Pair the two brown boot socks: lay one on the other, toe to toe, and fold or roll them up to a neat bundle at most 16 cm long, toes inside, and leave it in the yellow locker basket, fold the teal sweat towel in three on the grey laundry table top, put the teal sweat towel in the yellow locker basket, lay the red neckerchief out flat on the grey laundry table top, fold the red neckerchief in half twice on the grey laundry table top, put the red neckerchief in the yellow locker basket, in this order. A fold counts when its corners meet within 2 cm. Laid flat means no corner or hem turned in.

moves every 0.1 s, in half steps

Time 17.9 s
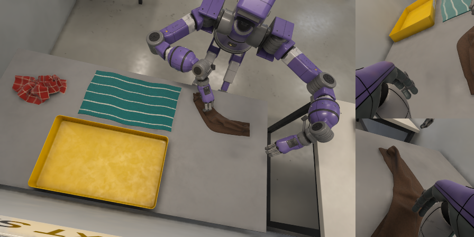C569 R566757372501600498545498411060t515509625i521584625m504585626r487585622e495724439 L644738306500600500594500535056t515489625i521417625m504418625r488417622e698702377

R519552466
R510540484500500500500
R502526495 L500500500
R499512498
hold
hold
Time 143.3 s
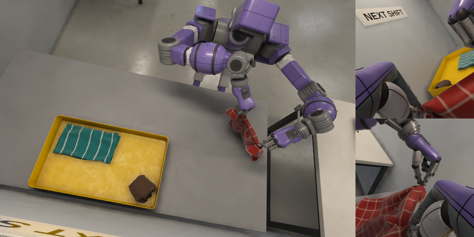C569 R584697332506599487541486410000t515538624i517551626m506545563r490543555e508680391 L603696297458589481581546537000t514462625i517448626m506455563r490457556e682703363

R421584482505510502500 L421584482499494503500
R426586482505508502500e450546525 L424586482499492503500e474534489
R426586482504508503500e454546528 L427588483500494500500
R427586483504510503500e458544528 L428586482500494500500
R426588482504510500500e462544531 L428588482498494501500
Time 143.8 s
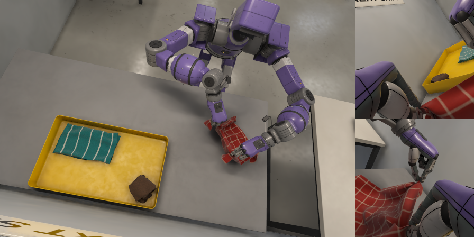C569 R564719327503600491533490406000t515538624i517551626m506545563r490543555e495693398 L582719292458588479578547541000t514462625i517448626m506455563r490457556e672712359

R426590482504510500500 L427592483498492501500
R429588484504510503500 L429588484500492500500
R432594485504510503500 L432594485500492500500
R437592487503512501500 L440590488498492501500
R443588489504512500500 L446588491498492501500
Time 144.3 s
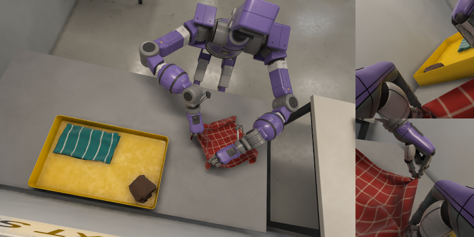C569 R545744323502600494524494403000t515539624i517551626m506545563r490543555e487705405 L564744288460588476575547546000t514462625i517448626m506455563r490457556e658723357

R458568492503510501500e491522513 L461568493499494498500e462522501
R470550495501508502500 L473552496499494498500e471514501
R478536496501506502500 L480536497e479512502
R480530497 L483530497500496500500e481512503
R488520499502502499500 L489518496
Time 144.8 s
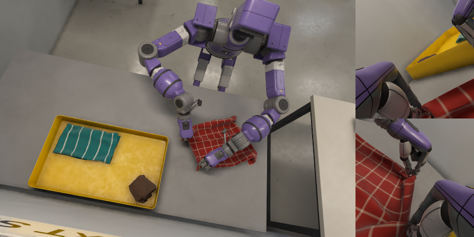C569 R537758322501600496518496402000t515539624i517551626m506545563r490543555e486710407 L556757287461588474573547549000t513462625i517448626m506455563r490457556e650727357

hold
L500502500498500501500
R500498500 L502500499
hold
hold
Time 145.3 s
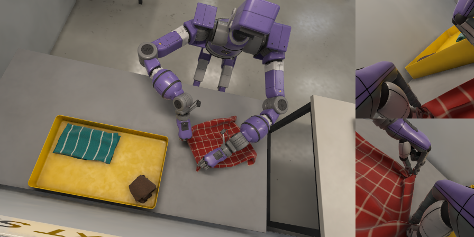C569 R536758322501600497518497402000t515539624i517551626m506545563r490543555e486710407 L556759286461588473573547549000t513462625i517448626m506455563r490457556e650728357

hold
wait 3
R503506496 L502498499t504474489i505526487
R504512491 L505496497t503486494i502513494m500500502r500501502
R504516491 L506494495t502510500i499485502m500501507r500501505
R504514491 L506494495t502528501i499474501m500500508r500502509
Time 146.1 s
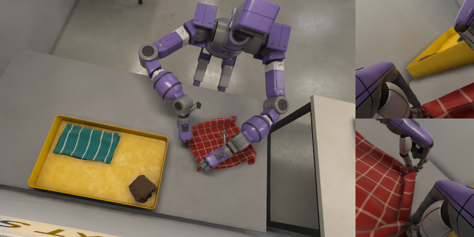C569 R537761320501600497518497402000t515539624i517551626m506545563r490543555e487711406 L557757286461588473573547549001t515465624i516442626m506456568r490458559e650728357

R506514490 L505494497t501531500i498467499m500501507r500502508
R506514490 L505494497t500521500i499479498m500500505r500501505
R504514491 L507494496t500507499i500491498
R504512491498500501500 L509490495502500499500i500499500
R505510493 L513476498503498496500
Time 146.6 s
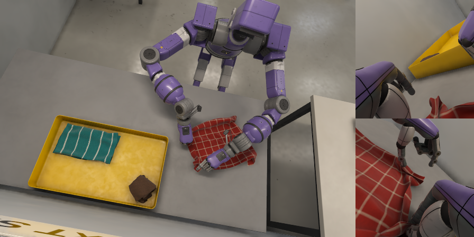C569 R539764318501600496518496402000t515539624i517551626m506545563r490543555e489713404 L559755285462589474573546550040t515491624i515415625m506456574r490460566e651727357

R504508496496500500500 L519458497504496494500
R503506496496500500500 L521448496505494493500
R501506497496500500500 L518452495505496493500
L512470496504498496500
L506490499
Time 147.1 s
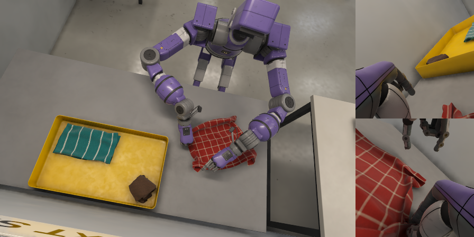C569 R539765317501600493518493402000t515539624i517551626m506545563r490543555e489714404 L563745284467591476574541554040t515491624i515416626m506456574r490460566e653720356

hold
hold
hold
R500506500497500499500t502523490i504476488 L513496513503498496500
R500508500495500498500t501508496i501492496m500499503r500499503 L528490528504494494500
R499508503t500484501i498518501m500499506r500499506 L540484538505494493500e552480505
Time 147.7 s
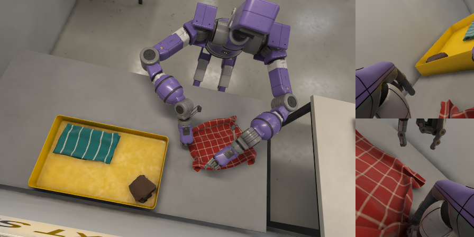C569 R539765317501600491518491402000t515539624i517552626m506545563r490543556e488715405 L566744287470592477573538556040t515491624i515416626m506456574r490460566e658719356

R497508504t500471501i498531500m500498508r500498509 L544484543507494492500
R498508505t501468501i499532500m500500505r500498507 L546484546508492489500
R498508510t501470499i500519499r500499505 L546484546508492489500
R496510511t501477498i500506499m500501504 L546482546509494491500
R496512511t500483498 L546484546509494491500
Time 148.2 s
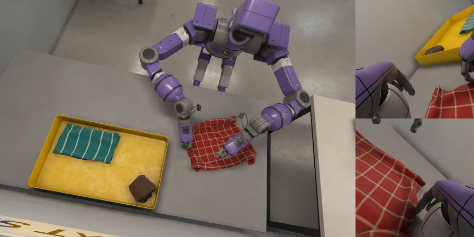C569 R539765318502600491518491402042t516507624i515585625m506544572r490540566e488715406 L579740300479596481572529563040t515491624i515416626m506456574r490460566e672714359

R496510511t500489498 L543486545509492491500
R496510511t500494499 L542488548509492491500
R496510509t500499500 L541492551511492490500e538482517
R496508509t500503501 L541498553511490490500e532480515
R496508509t500505501 L538502557509488491500
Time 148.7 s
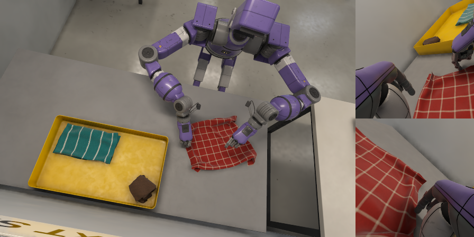C569 R538765320502600491518491402049t516501622i515585625m506544574r490540566e486715407 L591737313488598487568518571040t515491624i515416626m506456574r490460566e682710363

R496508511t499505501 L534506559509488491500
R496508509t499504501 L532510558510488493500
R496508509t499503501 L529516557508488494500
R496508509t499503500 L527518558508486494500
R496508509t498503500 L525518559508486494500
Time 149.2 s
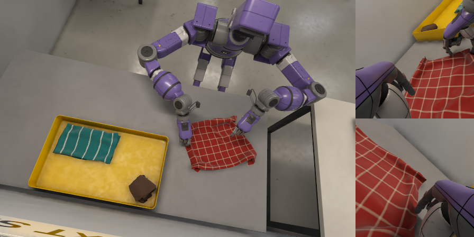C569 R538765322502600491518491402040t516509624i515585625m506544574r490540566e485715409 L600740329495600492560509580040t515491624i515416626m506456574r490460566e690710368

R496508509 L524518557508486494500e520494512
R496508509 L525518559510486493500
R496508509 L524516553509488495500
R496508509t499498500 L519514542507490496500
R496506511t500497500 L510510524
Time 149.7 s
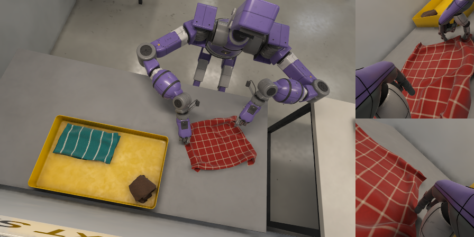C569 R537765324502600491518491402036t515513623i515585625m506544574r490540566e484715411 L606744343499600498551502586040t515491624i515416626m506456574r490460566e694709371

R497504508t501497501
R499486503503498501500t501496501
R501464497505492502500t501496501e500472496
R505440493505478502500
R510432493508464503500t499500500
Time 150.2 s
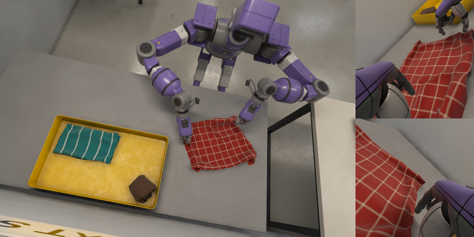C569 R537758325501600494525494403040t516509624i515585625m506544574r490540566e484710410 L607745345500600499550500587040t515491624i515416626m506456574r490460566e694709371

R514446497505452502500 L500500500
R517466503503446501500
R518478504503442501500
R518482504504442503500
R520482503501442502500
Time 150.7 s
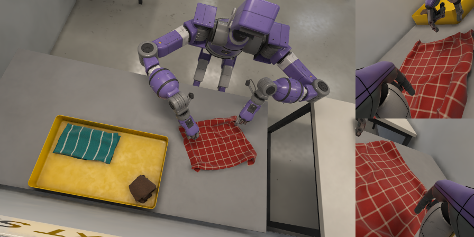C569 R542749325501600499567499426040t515509624i515585625m506544574r490540566e487708406 L607745345500600499550500587040t515491624i515416626m506456574r490460566e694709371

R517484503501446502500
R513488503501458502500
R510492502501470502500e515494481
R505496502501484502500
hold
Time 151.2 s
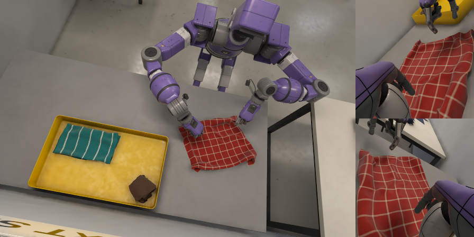C569 R545746326500600499588500453040t515509624i515585625m506544574r490540566e491708400 L607745345500600499550500587040t515491624i515416626m506456574r490460566e694709371

hold
hold
R496516506500500500500 L499518503502502499500
R493536513500496500500 L500538504502506499500
R490560521503492501500 L499562507502510499500
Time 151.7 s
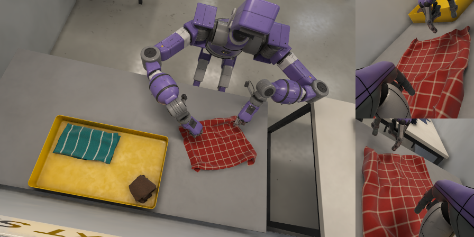C569 R544749327500600500589500454040t515509624i515585625m506544574r490540566e490709401 L607749345501600500552499586040t515491624i515416626m506456574r490460566e694711372

R489576526503492501500 L499578507502512499500
R491574522501494502500 L501576506503508501500
R494558514500496500500e495520512 L502560504502504499500e506520508
R498538505 L501538502500502500500
R499526503 L500524500
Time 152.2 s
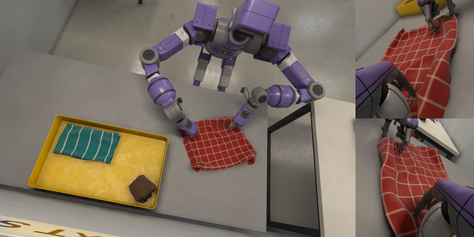C569 R542766332499600501591501459040t515509624i515585625m506544574r490540566e488716405 L607766347501600501557498582040t515491624i515416626m506456574r490460566e696718374

L500512500
R500508500
Ri500499500
Li501499500
Rt501503500i500496500 Lt500497500i501503500
Rt501505500i500494500 Lt500495500i501505500
R500508500501500502500 Li500505500
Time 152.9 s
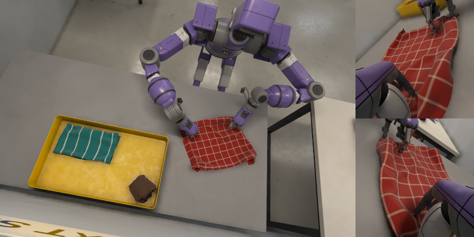C569 R543766332499600500591501459037t515511624i515582625m506544574r490540566e488716405 L607766346500600500557500582037t515488624i515417625m506456574r490460566e696719375

Rt500505500i500495500 L501510502t500495500i500505500
R498510501t500504500i500495500 Lt500496500i500505500
Rt500504500i500495500 Li500505500
L503508501t500496500
Rt500504500i501495500 Lt500496500i500505500
Rt500504500 Li501505500
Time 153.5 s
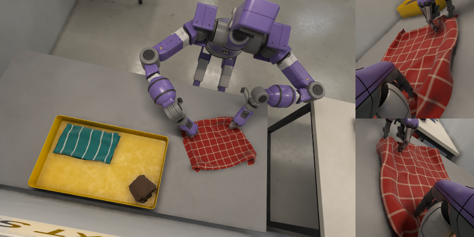C569 R543766332499600500591501459031t515515624i514578625m506544574r490540566e488716405 L607766347500600501557499582030t515484624i514421625m506456574r490460566e696719375

Ri501495500 L500510500t500496500i501505500
Rt500504500 Li501505500
Rt500504500i500496500 Lt500496500
Ri500496500 Li500505500
Rt500504500 L501508502t500496500
Ri500496500 Li500505500
Rt501504500 Lt501496500
Rt501504500i501496500 L503510501t501496500i501505500
hold
Rt500504500i500496500 Lt500496500i500505500
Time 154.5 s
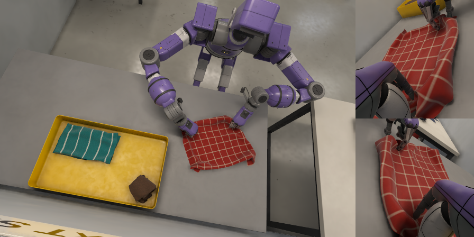C569 R542766332499600500591501459023t515520624i515572625m506544574r490540566e488716405 L607766346500600501557499582021t515477624i515426625m506456574r490460566e696719375

Lt500496500
Rt500504500i500496500 Lt500496500i500505500
R499510498i500496500 Lt500496500i500505500
Rt500504500i500495500 Lt500496500i500506500
Rt500504500i500495500 L501508502t500496500
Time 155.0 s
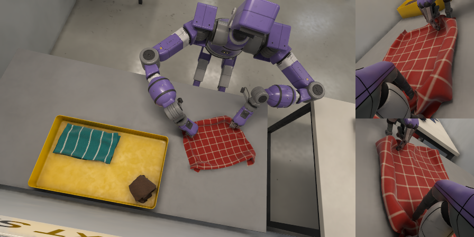C569 R543766332499600500591501459017t514524624i515570626m506544574r490540566e489716405 L607766346500600500557500582014t515471624i514429626m506456574r490460566e696719375

Ri500495500 L503510501t500496500i500507500
Rt500504500i500494500 Lt500496500i501508500
Rt501504500i501493500 L503510501t500496500i501508499
R496510500t501504500i501492499 Lt501496500i501505499
Rt501504500i501491499 Lt500496500
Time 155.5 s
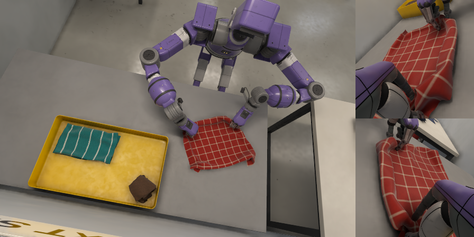C569 R543766331499600500591500459011t515530624i515568626m506544574r490540566e489716405 L607766346500600500557500582006t515466624i515432626m506456574r490460566e696719375

Rt500504500i501491499 Lt500496500
Ri500496499 Lt500496500i500503500
Rt500504500 Lt500496500
Rt500504500 Lt500495500
Rt500504500 Lt500495500
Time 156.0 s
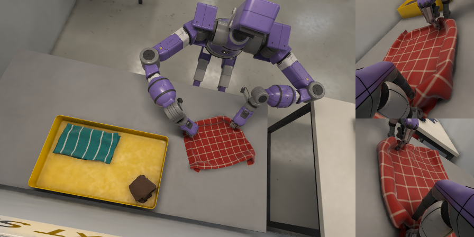C569 R543766332499600500591501459006t515535624i515567626m506544575r490540566e488716405 L607766346500600500557500582001t515460625i515432626m506456574r490460566e696719375

Rt500504500 Lt500494499
Rt500504500 Lt500494499
Rt500504500 Li500503499
Rt500504500
Rt500505500 Lt500497500
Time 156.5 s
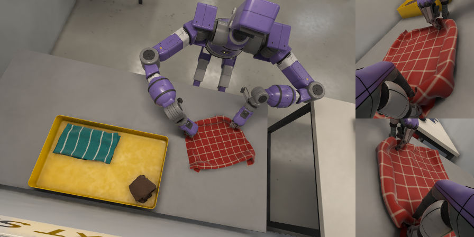C569 R543766332499600500591501459001t515540625i515567626m506544575r490540566e488716405 L607766346500600500557500582000t515456624i515432626m506456574r490460566e696719375

Rt500505500 Lt501495498i502510498
Rt500506500 Lt502486494i503519495m500500497r500500497
Lt503479489i504527491
R500510500i500498499 Lm500500497r500500497
Rt501511496i502486497m500499498r500500498 Li504522492m500500497r500500497
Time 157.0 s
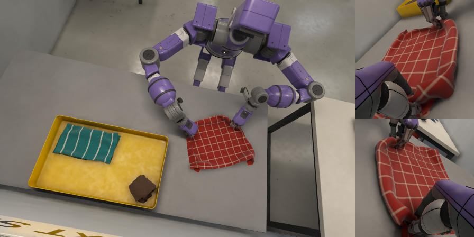C569 R542766332499600500591501459000t515545625i515564625m506544574r490540566e488716405 L607766346500600501557499582000t515453623i515438625m506456571r490460562e696719375

Rt502520492i503478493m500500497r500500497 Lm500500497
Rt503524489i504474490m500500497r500500497 Lm500500497r500500497
Rt503524489i505475490m500500497r500500497 Lm500500497r500499497
Rm500500497r500500497 Lm500500497
R498498501m500500497r500500497 L501498502m500500497r500499498
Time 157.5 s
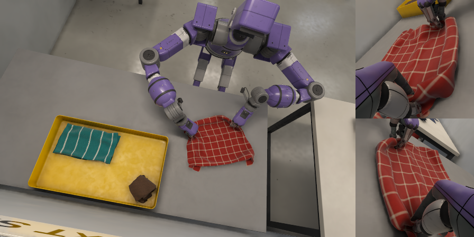C569 R543766332499600500591501459000t507550623i516559625m506545570r490541561e488716405 L607766346500600501557499582000t516453623i516438625m507456566r490459558e696719375

R497478499m500500497r500500497 L503478501m500500497r500499498
R497446499500502500500m500500497r500501497 L504446498500502500500
R502412504499504498500 L504414498m500499498r500499499
R508396507499508498500m500500497r500501498 L507398496500506500500
R516390510498514496500r500501498e492448506 L511390490498510501500
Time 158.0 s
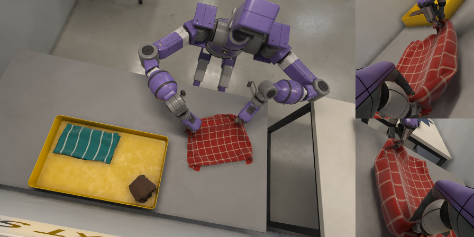C569 R544747333500600500589500455000t508550623i516559625m506546568r490542557e487710405 L608747346500600501560499580000t516453623i516438625m507455563r490457556e697712374

R523394515500522496500m500500497 L517394485496512502500e511450508
R531390520498528496500m500500497r500501499 L520390481496514502500e512450510
R533394521498528496500 L520394483497514504500
R532394524497528495500 L520394483497514504500
R530396523497526495500 L519396484497514504500
